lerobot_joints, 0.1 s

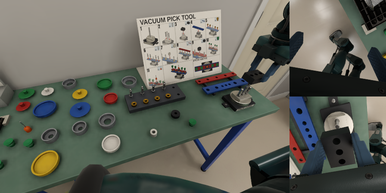R joints 100 88 -89 90 -90 100 -88, 377 -545 145, 0 0 -100, -100 -1 0, 44. L joints 89 106 -63 119 -77 112 -120, 252 479 217, 1 1 -100, 70 -71 0, 110. Torso joints 400. Base. Head -18 45. Camera 107 -25 450, 67 -22 -71, -31 -95 0
{"right_j1.pos": 99.6, "right_j2.pos": 87.8, "right_j3.pos": -89.5, "right_j4.pos": 90.5, "right_j5.pos": -89.6, "right_j6.pos": 100.1, "right_j7.pos": -88.0, "right_grip.pos": 40, "left_j1.pos": 89.2, "left_j2.pos": 106.4, "left_j3.pos": -63.0, "left_j4.pos": 118.9, "left_j5.pos": -76.9, "left_j6.pos": 112.3, "left_j7.pos": -120.3, "left_grip.pos": 100, "t1.pos": 399.9, "forward.pos": 0.0, "left.pos": 0.0, "turn_left.pos": 0.0, "pan.pos": -18.0, "tilt.pos": 45.1}

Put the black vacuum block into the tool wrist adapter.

{"right_j1.pos": 98.8, "right_j2.pos": 88.0, "right_j3.pos": -89.9, "right_j4.pos": 90.6, "right_j5.pos": -89.6, "right_j6.pos": 98.9, "right_j7.pos": -88.0, "right_grip.pos": 31, "left_j1.pos": 89.2, "left_j2.pos": 106.4, "left_j3.pos": -63.0, "left_j4.pos": 118.9, "left_j5.pos": -76.9, "left_j6.pos": 112.3, "left_j7.pos": -120.3, "left_grip.pos": 100, "t1.pos": 399.9, "forward.pos": -0.1, "left.pos": 0.1, "turn_left.pos": 0.0, "pan.pos": -17.9, "tilt.pos": 45.1}
